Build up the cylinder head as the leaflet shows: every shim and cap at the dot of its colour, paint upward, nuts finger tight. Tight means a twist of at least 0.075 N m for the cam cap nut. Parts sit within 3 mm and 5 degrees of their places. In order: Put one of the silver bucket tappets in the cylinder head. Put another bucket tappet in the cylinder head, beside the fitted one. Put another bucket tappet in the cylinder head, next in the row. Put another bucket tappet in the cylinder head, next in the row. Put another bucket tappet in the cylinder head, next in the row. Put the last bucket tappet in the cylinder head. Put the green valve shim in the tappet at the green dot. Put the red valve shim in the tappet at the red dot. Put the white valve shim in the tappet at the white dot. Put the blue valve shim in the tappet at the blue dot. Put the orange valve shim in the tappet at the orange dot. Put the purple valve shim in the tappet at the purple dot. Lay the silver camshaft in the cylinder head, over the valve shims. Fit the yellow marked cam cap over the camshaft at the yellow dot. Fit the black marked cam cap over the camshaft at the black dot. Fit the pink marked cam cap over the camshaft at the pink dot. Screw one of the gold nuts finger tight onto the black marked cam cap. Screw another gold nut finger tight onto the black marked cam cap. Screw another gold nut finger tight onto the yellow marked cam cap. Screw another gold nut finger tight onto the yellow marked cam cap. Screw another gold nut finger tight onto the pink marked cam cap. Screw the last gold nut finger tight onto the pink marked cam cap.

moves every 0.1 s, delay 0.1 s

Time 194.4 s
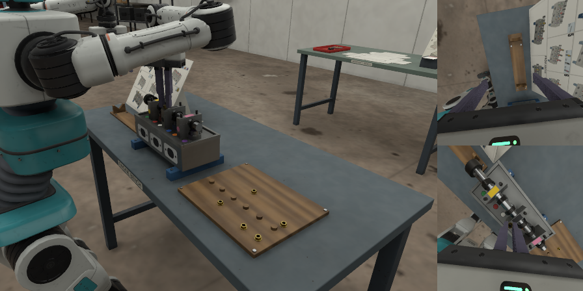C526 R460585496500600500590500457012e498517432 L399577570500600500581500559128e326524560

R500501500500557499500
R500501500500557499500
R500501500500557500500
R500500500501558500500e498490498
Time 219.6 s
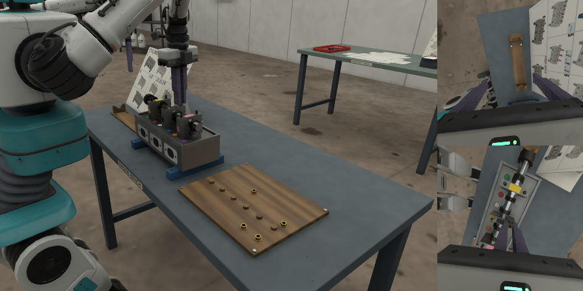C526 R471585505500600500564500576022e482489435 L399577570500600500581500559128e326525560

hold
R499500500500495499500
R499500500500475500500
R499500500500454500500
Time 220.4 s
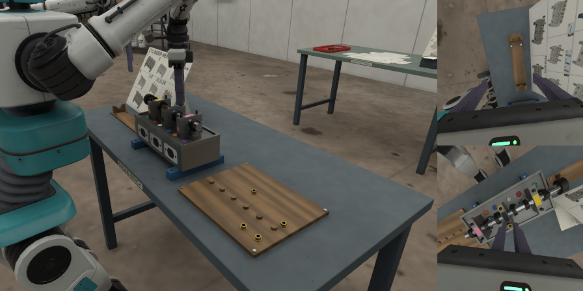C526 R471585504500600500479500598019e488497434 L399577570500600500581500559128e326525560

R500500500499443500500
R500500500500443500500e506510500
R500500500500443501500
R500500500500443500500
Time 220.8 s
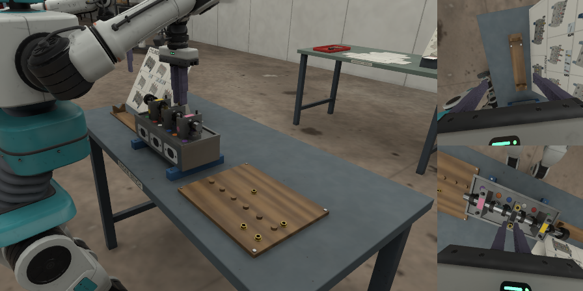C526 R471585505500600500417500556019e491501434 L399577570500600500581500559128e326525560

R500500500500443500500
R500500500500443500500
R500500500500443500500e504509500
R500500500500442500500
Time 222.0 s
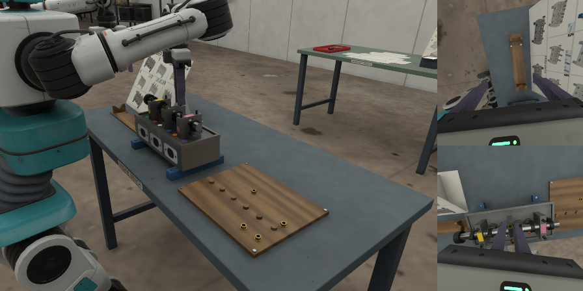C526 R471585504500600500553500415019e497515434 L399577570500600500581500559128e326524560

R499500500499443500500
R500500500499447500481
R500500500500467500500
R500500500500488500500
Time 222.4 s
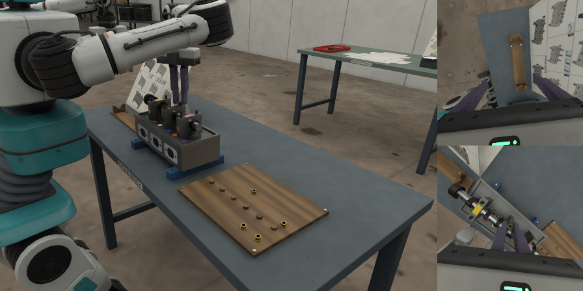C526 R471585505500600500598500479019e497518434 L399577570500600500581500559128e326524560

hold
hold
hold
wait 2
R500500500500524500500e499495499
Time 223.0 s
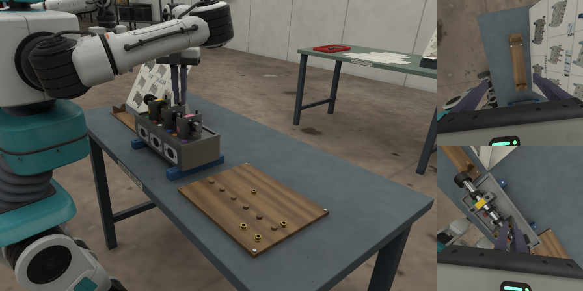C526 R471585504500600500599500483012e497518434 L399577570500600500581500559128e326524560

R500500500500549500500
R500500500500557499500
R500500500500557499500e498491499
R500500500500557500500
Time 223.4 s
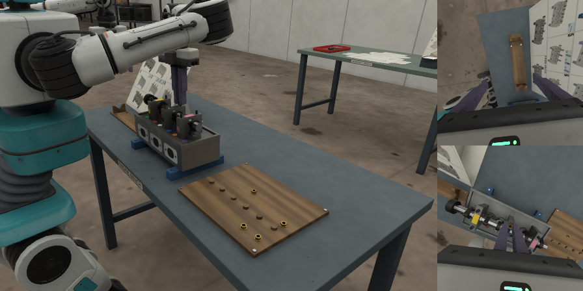C526 R471585504500600500565500424012e496515434 L399577570500600500581500559128e326524560

R500500500500557500500
R500500500500557500500e497491499
R500500500500557500500
R500500500500558499500
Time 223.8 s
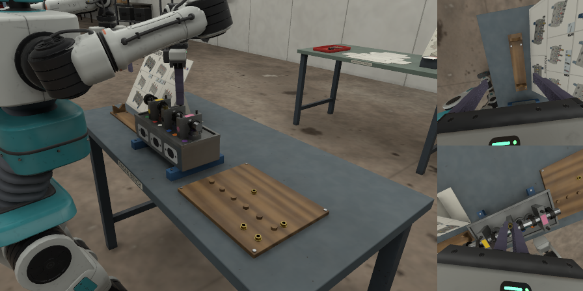C526 R471585504500600500495500400012e496512434 L399577570500600500581500559128e326525560

R500500500500558499500
R500500500500557500500e496489499
R500500500501557500500
R500500500500557499500
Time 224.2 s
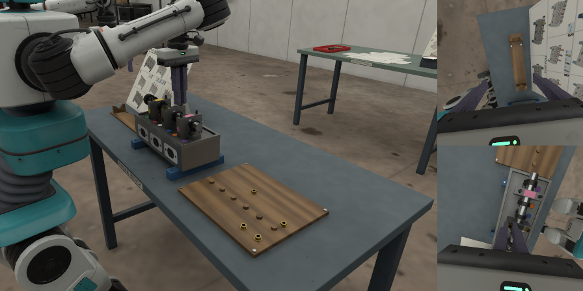C526 R471585504500600500420499440012e494508434 L399577570500600500581500559128e326525560

R500500500500557499500
R500500500500557500500
R500500500500557500500e494487500
R500500500500557499500
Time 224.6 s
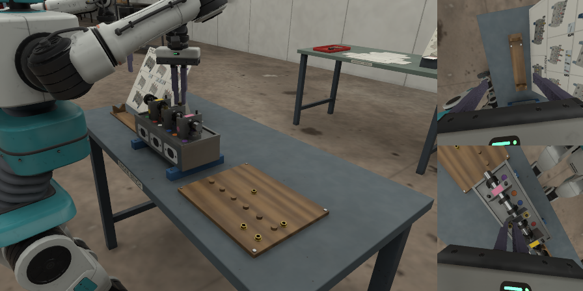C526 R471585504500600500402500522012e492504434 L399577570500600500581500559128e326525560

R500500500500558499500
R500500500500558500500
R500500500500557500500e490486501
R500500500500557499500
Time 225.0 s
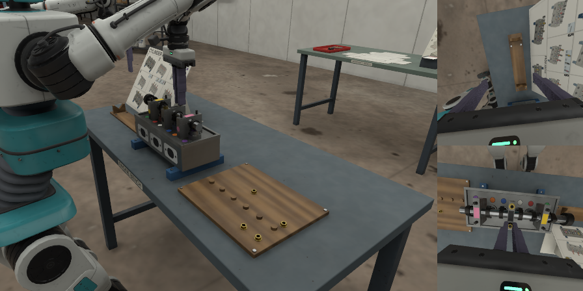C526 R471585504499600500465500594012e488497434 L399577570500600500581500559128e326525560

R500500500500557499500
R500500500500557500500
R500500500500553500510
R500500500500533500507
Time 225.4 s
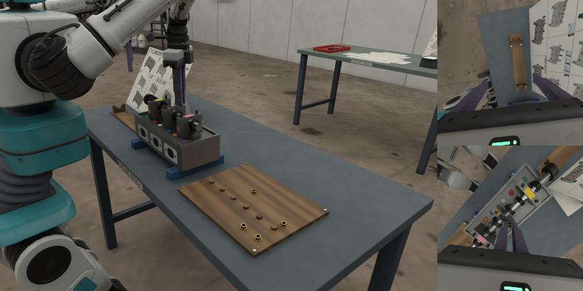C526 R471585505500600500539500592012e485493435 L399577570500600500581500559128e326525560

hold
R500500500500502500500
hold
hold
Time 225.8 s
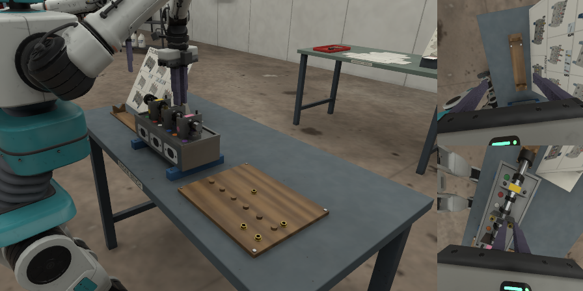C526 R471585505500600500565500576019e483491435 L399577570500600500581500559128e326525560

R500500499500495500500
R500500500500475500500
R500500500499454500500
R501500500500445500500e510512499
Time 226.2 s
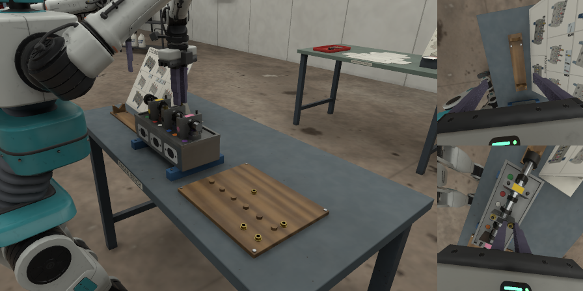C526 R471585504500600500542500591019e485493435 L399577570500600500581500559128e326525560

R501501500500443500500
R500500500500443500500
R500500501500443500500
R500500500500443500500
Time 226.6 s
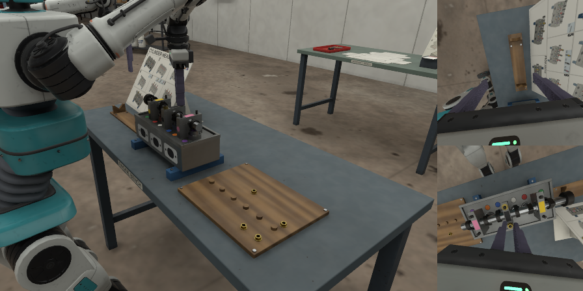C526 R471585504500600500459500591019e489499434 L399577570500600500581500559128e326525560

R500500500500443500500e507511499
R500500500500443501500
R500500500500443501500
R500501500500443500500
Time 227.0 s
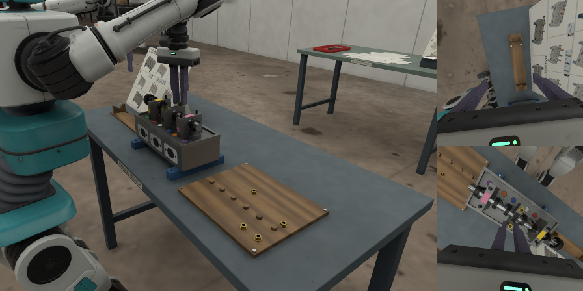C526 R471585504500600500407500537019e492503434 L399577570500600500581500559128e326524560

R500500500500442500500e504509500
R500500500500442500500
R500500500500443500500
R500500500500443500500
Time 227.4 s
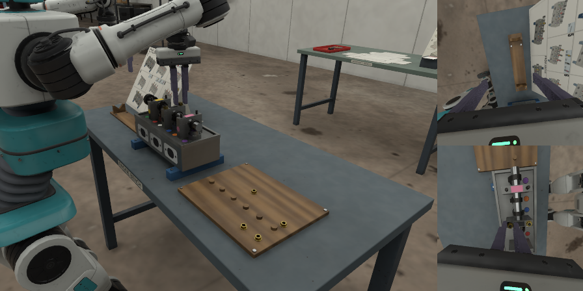C526 R471586504500600500412500452019e494508434 L399577570500600500581500559128e326525560

R500500500500443500500e502507501
R500500500499443500500
R499500500499443500500
R500501500500443500500
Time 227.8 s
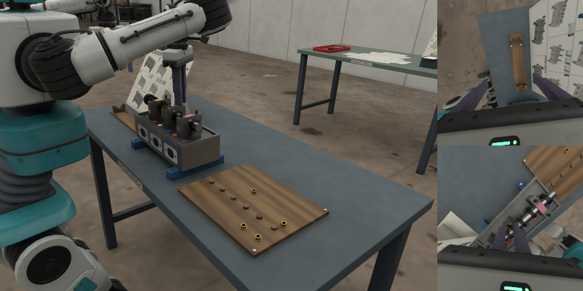C526 R471585504500600500490500400019e496513434 L399577570500600500581500559128e326525560

R501500500500443500500e502506500
R500500500499443500500
R499500500499443500500
R500500500500442500500
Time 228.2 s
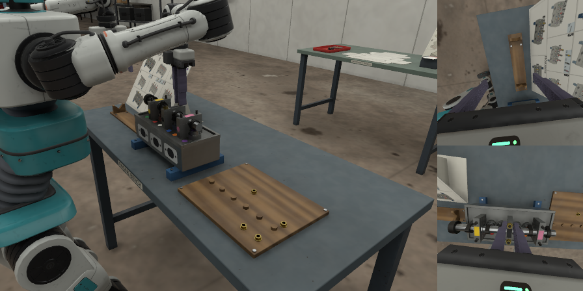C526 R471586504500600500570500428019e497516434 L399577570500600500581500559128e326525560

R501500500500446500481e501503500
R500500500500467500500
R499500500500489500500
hold
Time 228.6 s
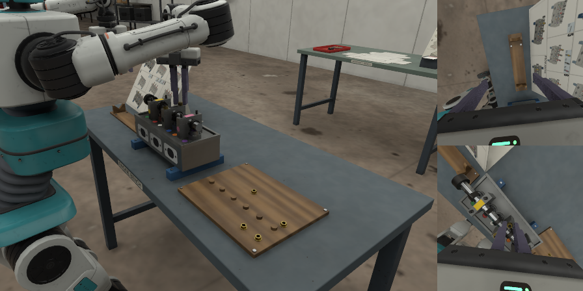C526 R471585504500600500598500482019e497517434 L399577570500600500581500559128e326525560

hold
hold
hold
hold
R500500500500524500500
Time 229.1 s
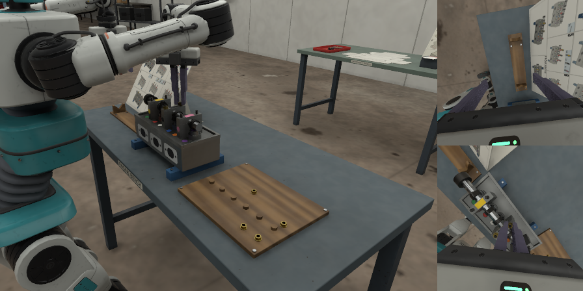C526 R471586504500600500599500483012e497517434 L399577570500600500581500559128e326525560

R500500500500548500500
R500500500500557500500
R501500500500557500500
R501500500500557500500e497491501
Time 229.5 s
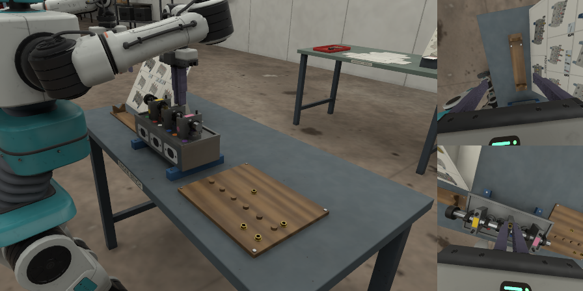C526 R471586504500600500557500418012e497516434 L399577570500600500581500559128e326525560

R501500500500557500500
R501500500500558500500
R501500500500558499500
R501500500500557499500e496489500
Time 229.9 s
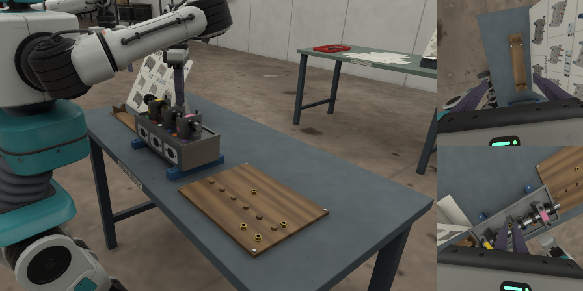C526 R471586504500600500473500404012e496512434 L399577570500600500581500559128e326525560

R501500500500557500500
R501500500500557500500
R501500500500557499500
R500500500500558499500e495488500
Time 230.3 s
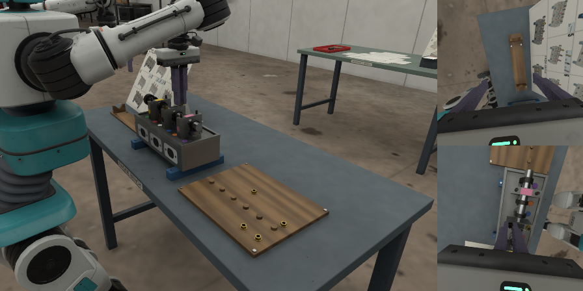C526 R471586505500600500409499458012e494508434 L399577570500600500581500559128e326525560

R500500500500558499500
R500500499500557499500
R500500499500557500500e494487500
R500500499500557500500
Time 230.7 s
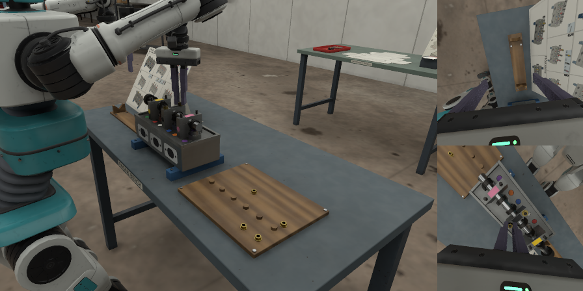C526 R471586505499600500410500543012e492503434 L399577570500600500581500559128e326524560

R500500499500557499500
R500500500500557500500
R500500500500557500500
R500500500500557500500e488485503
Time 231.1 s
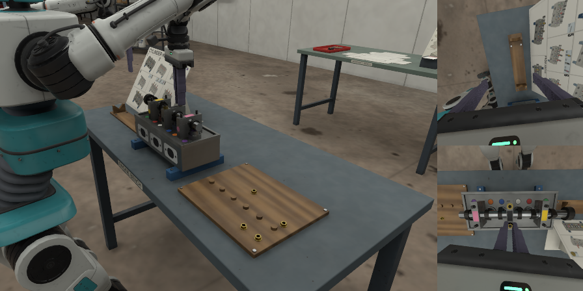C526 R471586505500600500475500597012e489498434 L399577570500600500581500559128e326524560

R500500500500557500500
R500500500499557499500
R500500500499553499510
R500500500500533500507
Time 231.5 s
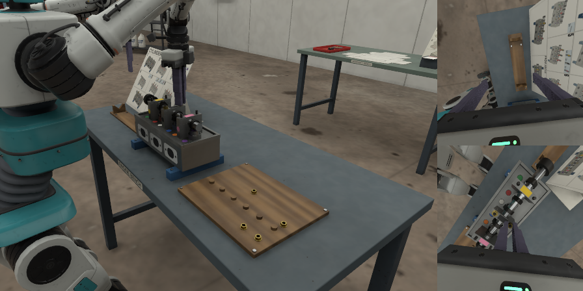C526 R471586504500600500556500583012e483492435 L399577570500600500581500559128e326525560

R500500500500512500500
hold
R500500500500496500500
R500500500500475500500
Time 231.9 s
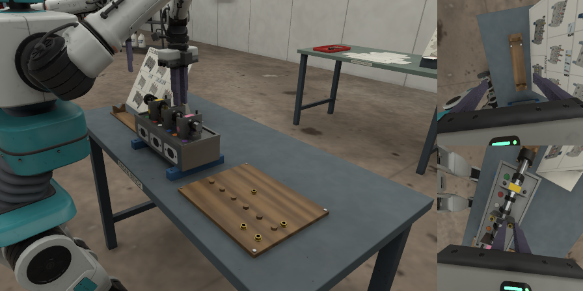C526 R471586505500600500564500577019e483491436 L399577570500600500581500559128e326525560

R500500500500454500500
R500500500500445500500
R500500500500443500500
R500501500500442500500e509512498
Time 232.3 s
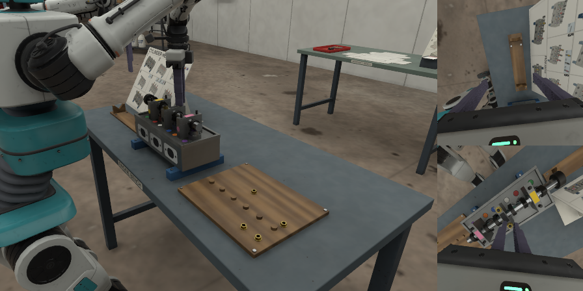C526 R471586504500600500490500600019e488497434 L399577570500600500581500559128e326525560

R500501500500443500500
R500500500500443500500
R500500500500443500500
R500500500500443501500
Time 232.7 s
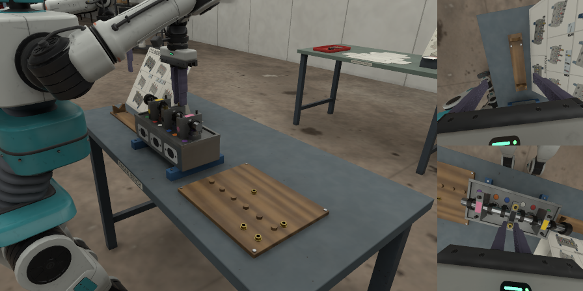C526 R471586504500600500417500556019e491503434 L399577570500600500581500559128e326525560

R500500500500443500500e505509500
R501500500500443500500
R500500500500442500500
R500500500499443500500
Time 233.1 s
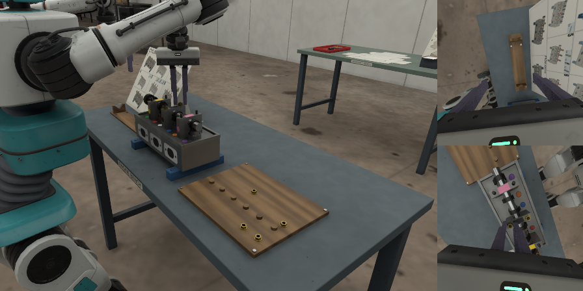C526 R471586504500600500401500484019e493506434 L399577570500600500581500559128e326524560

R499500500499443500500
R500500500500443500500e503507499
R500500500500443501500
R500500500500443500500
